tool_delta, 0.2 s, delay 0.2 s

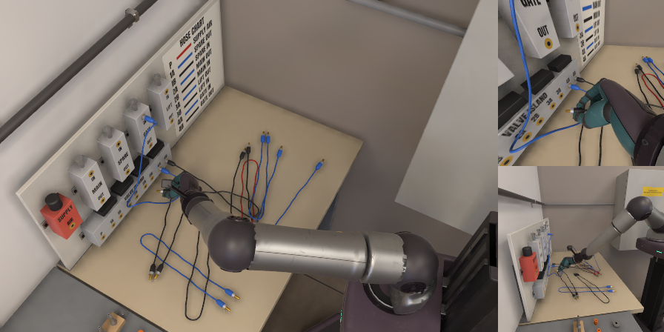R -237 1216 812, -67 71 21, 30 0 95, 2, tips 15 34 125, 16 58 126, 7 44 64, -10 42 57, -21 42 52. Base. Camera 1280, 0 80 59, 100 0 0

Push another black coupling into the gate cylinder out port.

R500500500500500500498t500510498i501490497m500500500r500500500l500499500
